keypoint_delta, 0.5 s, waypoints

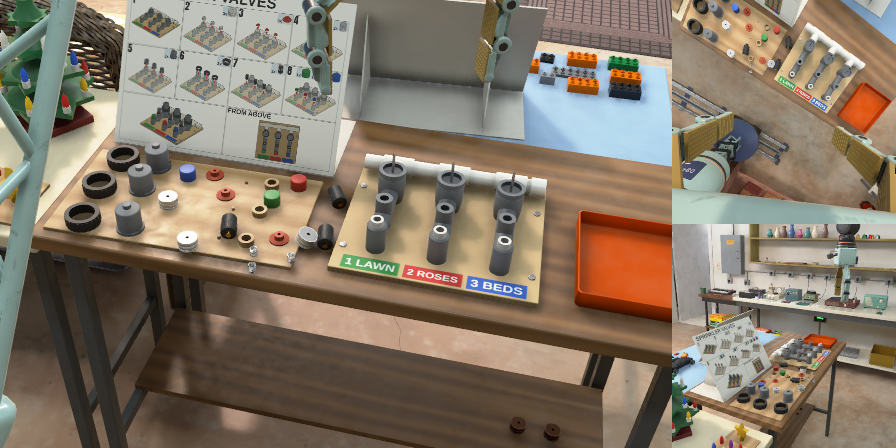R 92 482 848, 0 100 0, 98 0 19, 176. Base. Camera 1662, 2 63 77, 100 -3 0

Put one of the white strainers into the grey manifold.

R430565599505500606497500394
